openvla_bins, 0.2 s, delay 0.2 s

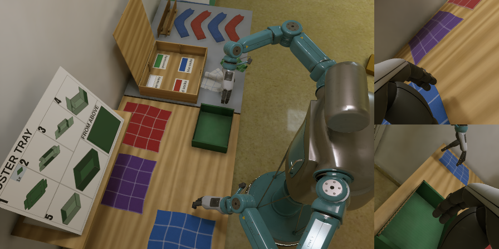R 192 -142 1348, 0 52 85, -25 83 -50, 62, tips 15 8 124, 21 85 125, 4 85 125. L 93 347 1164, -1 52 86, 98 18 -10, 96, tips 15 12 123, 21 -106 124, 4 -106 126. Base. Camera 1256, 0 -52 -85

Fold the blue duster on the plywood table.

128 128 128 128 128 128 165 128 128 128 128 128 128 128 128 128 128 128 128 127 128 128 255 128 128 128 128 128 128 128 128 128 164 130 128
